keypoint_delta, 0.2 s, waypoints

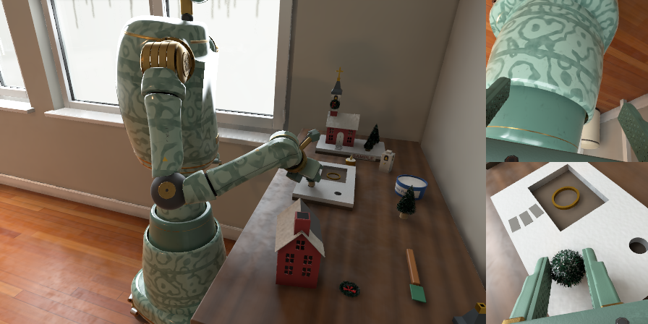R 211 421 832, 52 63 58, 73 2 -68, 32. L -169 696 1343, -5 82 -57, 100 1 -8, 110. Base. Camera 1323, 1 41 91, 100 -1 0

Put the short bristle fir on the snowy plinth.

R500502500503501496497501503 B500500500
